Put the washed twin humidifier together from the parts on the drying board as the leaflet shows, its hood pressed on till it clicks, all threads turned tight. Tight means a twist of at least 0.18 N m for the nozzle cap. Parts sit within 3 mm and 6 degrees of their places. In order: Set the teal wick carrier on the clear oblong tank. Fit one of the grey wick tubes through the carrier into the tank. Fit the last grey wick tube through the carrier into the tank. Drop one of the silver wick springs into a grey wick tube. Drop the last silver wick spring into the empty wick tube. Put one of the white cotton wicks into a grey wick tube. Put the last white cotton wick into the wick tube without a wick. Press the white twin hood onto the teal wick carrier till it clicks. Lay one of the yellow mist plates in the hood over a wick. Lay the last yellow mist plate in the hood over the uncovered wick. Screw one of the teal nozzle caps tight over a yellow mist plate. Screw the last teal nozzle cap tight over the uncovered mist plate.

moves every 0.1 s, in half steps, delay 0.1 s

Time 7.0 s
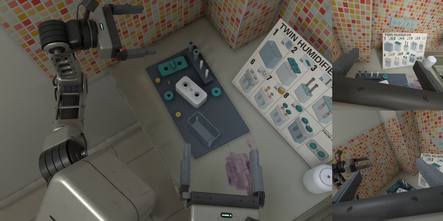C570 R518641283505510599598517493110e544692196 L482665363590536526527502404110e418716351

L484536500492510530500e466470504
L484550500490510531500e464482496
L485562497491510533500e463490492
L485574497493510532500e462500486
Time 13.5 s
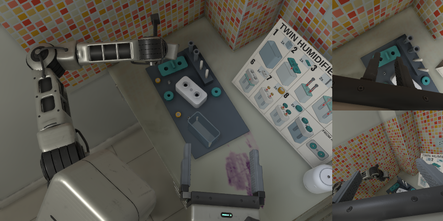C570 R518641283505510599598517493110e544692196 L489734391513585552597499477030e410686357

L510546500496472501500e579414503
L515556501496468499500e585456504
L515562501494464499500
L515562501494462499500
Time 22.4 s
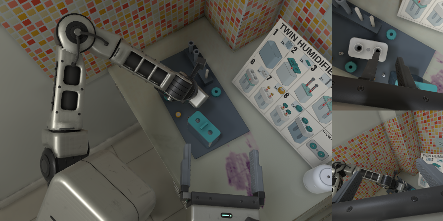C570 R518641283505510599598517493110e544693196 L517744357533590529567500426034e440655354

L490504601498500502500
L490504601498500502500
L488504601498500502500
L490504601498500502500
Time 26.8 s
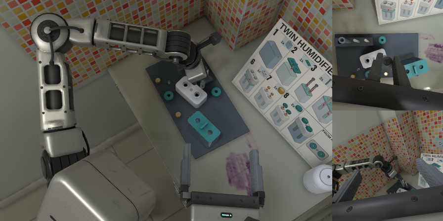C570 R518641283505510599598517493110e544692196 L520718355538592509521501402020e429655355

L518500389500522500500
L516504390500522500500
L515510394498522500500
L513522419498520500500
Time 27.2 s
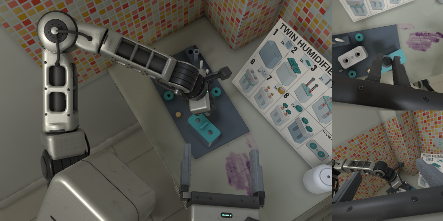C570 R518641283505510599598517493110e544692196 L524719331538592503505501400020e436647351

L509530449498516498500
L503520475
L501506494
L500500500500500500500
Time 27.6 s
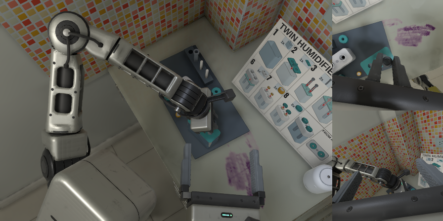C570 R518641283505510599598517493110e544692196 L525723322539592498495500400020e443645349

hold
L500502502
L502514502e507508505
L502526502502500502500e513510505
L502526502e515504501
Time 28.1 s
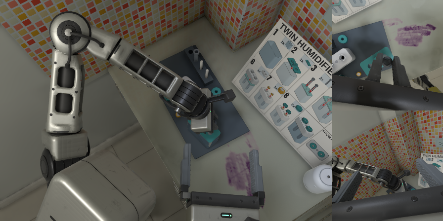C570 R518641283505510599598517493110e544692196 L525725322538592499495500400020e443646349

L500522502
L500524500
L500532500
L500548500
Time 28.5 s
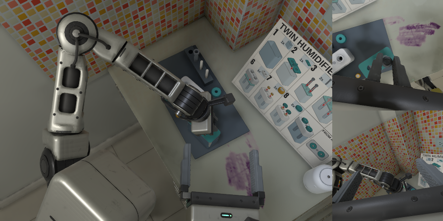C570 R518641283505510599598517493110e544692196 L526731322538592499495501400020e446647349

L500560500
L500564500
L500558500
L498544500
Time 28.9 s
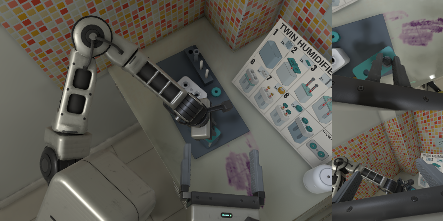C570 R518641283505510599598517493110e544692196 L526743322538593499495501400020e452650350

L500528500
L500514500
hold
hold
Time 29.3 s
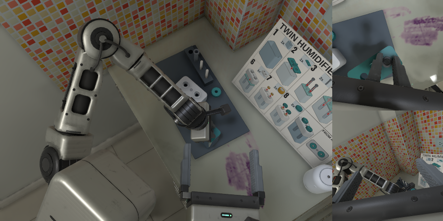C570 R518641283505510599598517493110e544692196 L526748322538592499495501400020e456653350

L500500500500500500510
L500500500500500500507
L500496500
L499480504
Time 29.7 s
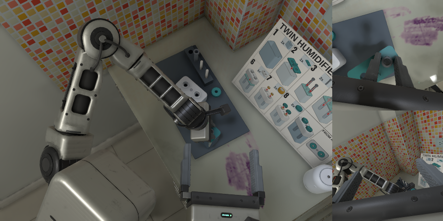C570 R518641283505510599598517493110e544692196 L526748322538592499495501400027e455653350

L499464515500494500500
L494466544500482500500
L490478574500470500500
L488486591500464500500
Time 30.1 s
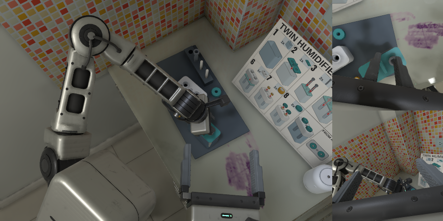C570 R518641283505510599598517493110e544692196 L525742328538592503504501400027e451651351

L488488593500462500500
L486492593500464500500
L486494593500464500500
L486496593500462500500
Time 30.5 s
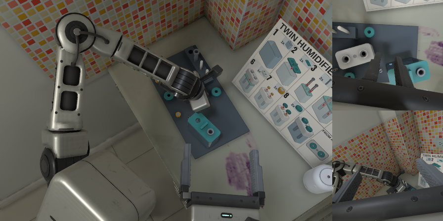C570 R518641283505510599598517493110e544692196 L522740351536592513534500406027e440653354

L486500593500462500500e483516508
L486502593500462500500e487514507
L484504594500462500500e493512506
L486508591502464500500e505512505
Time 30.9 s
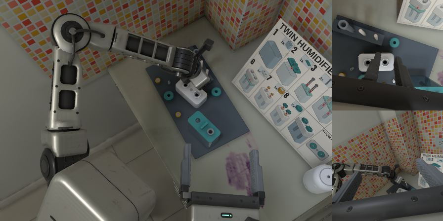C570 R518641283505510599598517493110e544693196 L519740368532592521556500417027e438656355

L485514589502464500500
L485518589500462500500
L486522585500464500500
L489518570502472500500
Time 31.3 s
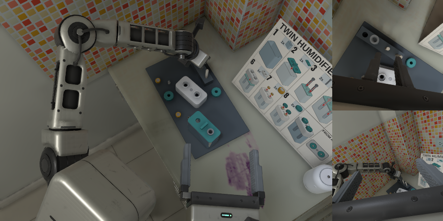C570 R518641283505510599598517493110e544692196 L516743388525592529577500436027e440659356

L491512551502480500500
L496506528500488500500
hold
L500500500
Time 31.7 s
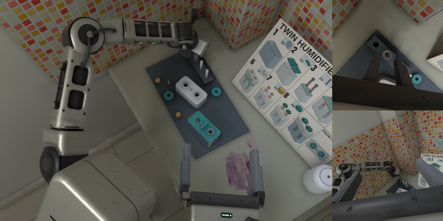C570 R518641283505510599598517493110e544692196 L515746397521592532584500446027e444661356

hold
L500502500502500500505
L505516505
L508530510
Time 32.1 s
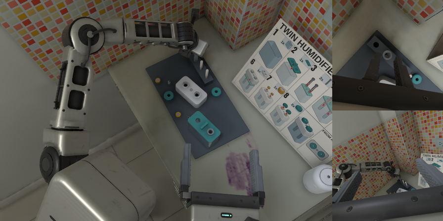C570 R518641283505510599598517493110e544692196 L515746397521592533584500446027e444661356

L509532512
L508526510500502500500
L503516505
hold
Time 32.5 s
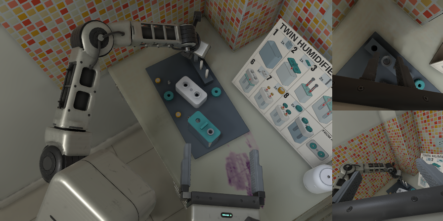C570 R518641283505510599598517493110e544692196 L516753399521592533584500446032e448664356

hold
hold
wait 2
L500500500500500500495
hold
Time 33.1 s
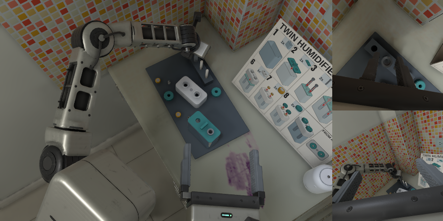C570 R518641283505510599598517493110e544692196 L516753399521592533584500445030e449665356

L500500500500500500495
hold
L500500500500500500495
hold
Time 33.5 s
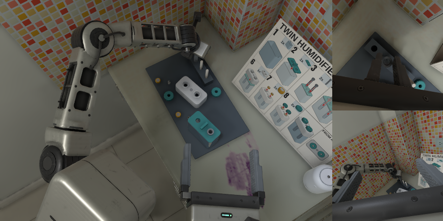C570 R518641283505510599598517493110e544692196 L516753399521592533584500445021e449665356

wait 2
L500488500500500500495
L500468500
L500444500500498500504
L500426500500494500500
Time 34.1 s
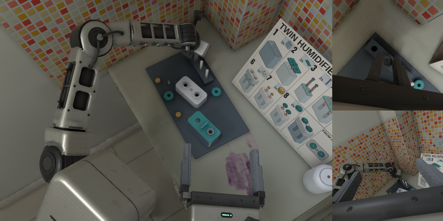C570 R518641283505510599598517493110e544692196 L517750399521592533584500445021e447663356

L499414494500488500500
L499406486500480502500e485462487
L500414463500476502500
L501440432500476502500
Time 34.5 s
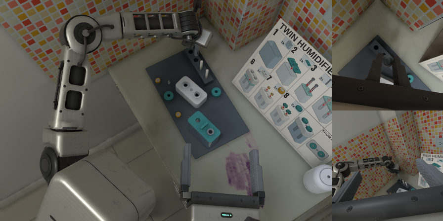C570 R518641283505510599598517493110e544693196 L516732398518592535588500453021e443656354

L502466409500478500500
L502488397500480500500
L501498393498480500500
L501502393498480502500e524470478
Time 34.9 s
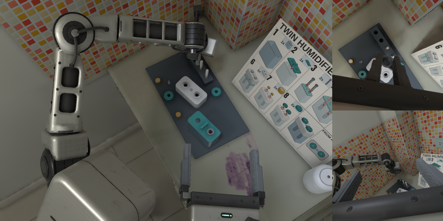C570 R518641283505510599598517493110e544692196 L517723380513592538595500468021e443646350

L503502393498482502500e524488488
L503502393498482500500e524506499
L503502393500480500500e529514502
L501500395500480500500e538512498
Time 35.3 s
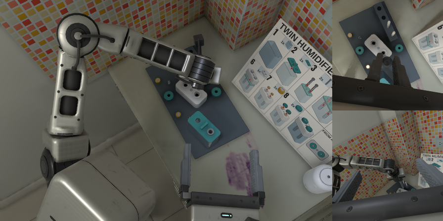C570 R518641283505510599598517493110e544692196 L517723357506592538598501481021e448643347

L502500407500484500500e539506491
L502500426498488500500e534504488
L502502452498492500500e523504493
Le510502498
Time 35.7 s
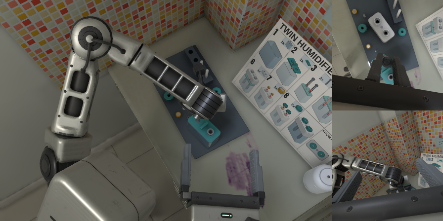C570 R518641283505510599598517493110e544692196 L517723336502592539600501494021e457645345

L499502496
L500500500
hold
hold
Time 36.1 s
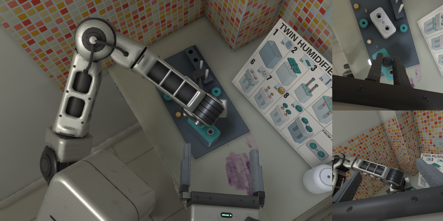C570 R518641283505510599598517493110e544692196 L517723335501592539600501495021e457645345

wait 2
L502500502
hold
L500500500
hold
L498500498
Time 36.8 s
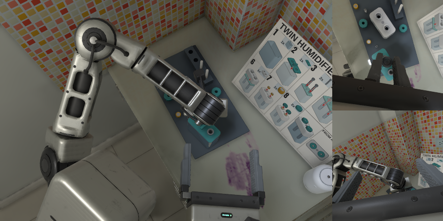C570 R518641283505510599598517493110e544692196 L517723335501592539600501495021e458645344

L493512495
L486522491500500498500
L486524493
L493522497
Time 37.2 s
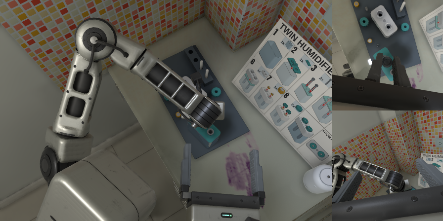C570 R518641283505510599598517493110e544692196 L515726334502592539600500495021e457645345

L500524498
L502532500
L500546500
L500560500e524528505
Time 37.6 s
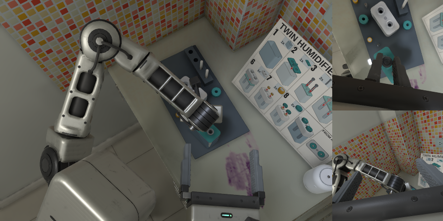C570 R518641283505510599598517493110e544692196 L515732334502592539600500495021e459647345

L500566500e528530504
L500562500e527530502
L500546500
L500530500
